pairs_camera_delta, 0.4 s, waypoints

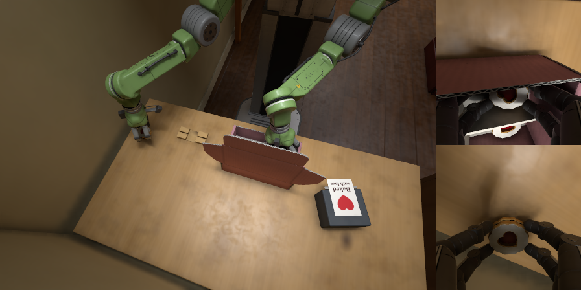R -293 -57 838, -8 47 88, 25 87 -44, 38, tips 19 -27 146, 18 28 146, -18 30 146, -18 -29 147. L 230 32 781, 24 59 77, 90 16 -40, 41, tips 18 28 146, 18 -29 146, -18 -29 146, -18 28 146. Base. Camera 1561, -6 -43 -90

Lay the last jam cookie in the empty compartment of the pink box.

R: position x=+55 y=+2 z=-18 rotation rx=+2.0 ry=-5.9 rz=-5.8 grip=-15 thumb thumb_x=+0 thumb_y=+5 thumb_z=-1 index index_x=+0 index_y=-6 index_z=-1 middle middle_x=+0 middle_y=-9 middle_z=-2 ring ring_x=+0 ring_y=+8 ring_z=-2 | L: position x=+0 y=+0 z=+0 grip=+2 thumb thumb_x=+0 thumb_y=+2 thumb_z=+0 index index_x=+0 index_y=-1 index_z=+0 middle middle_x=+0 middle_y=-1 middle_z=+0 ring ring_x=+0 ring_y=+2 ring_z=+0 | base forward=+0 left=+0 turn_left=+0.0
